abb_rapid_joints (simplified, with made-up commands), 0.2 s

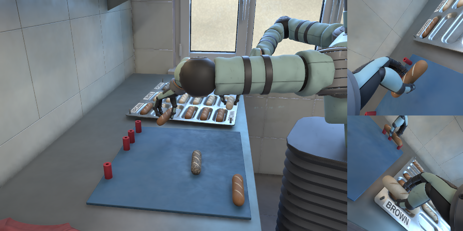R joints 96 57 -90 129 67 -80 111, 459 -69 858, 0 0 -100, 95 32 0, 25, tips 13 19 105, 18 57 105, 4 57 106. L joints 88 58 -79 102 74 -84 106, 602 174 857, 0 0 -100, -99 -17 0, 26, tips 13 -20 104, 18 -58 105, 4 -59 105. Torso joints 176. Base. Camera 42 991 1270, 50 -77 -39, -84 -54 -1
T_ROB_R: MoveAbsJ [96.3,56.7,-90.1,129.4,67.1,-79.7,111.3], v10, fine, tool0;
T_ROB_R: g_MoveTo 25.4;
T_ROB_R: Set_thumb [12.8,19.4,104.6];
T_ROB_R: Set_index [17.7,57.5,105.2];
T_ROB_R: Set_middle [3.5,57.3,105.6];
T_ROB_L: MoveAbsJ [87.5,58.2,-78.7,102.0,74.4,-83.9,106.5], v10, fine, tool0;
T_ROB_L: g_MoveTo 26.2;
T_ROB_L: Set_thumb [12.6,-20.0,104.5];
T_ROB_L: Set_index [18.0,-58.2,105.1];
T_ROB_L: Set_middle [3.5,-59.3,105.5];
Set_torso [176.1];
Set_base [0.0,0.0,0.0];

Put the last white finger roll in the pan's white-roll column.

T_ROB_R: MoveAbsJ [96.4,56.6,-90.1,129.6,67.2,-80.1,111.6], v300, fine, tool0;
T_ROB_R: g_MoveTo 10.3;
T_ROB_R: Set_thumb [12.9,22.0,104.3];
T_ROB_R: Set_index [17.7,56.1,104.9];
T_ROB_R: Set_middle [3.6,56.0,105.1];
T_ROB_L: MoveAbsJ [87.5,58.5,-78.6,102.4,74.3,-83.9,106.6], v300, fine, tool0;
T_ROB_L: g_MoveTo 22.2;
T_ROB_L: Set_thumb [12.8,-23.1,104.2];
T_ROB_L: Set_index [17.9,-56.2,104.6];
T_ROB_L: Set_middle [3.6,-58.5,105.3];
Set_base [24.4,-50.9,0.2];
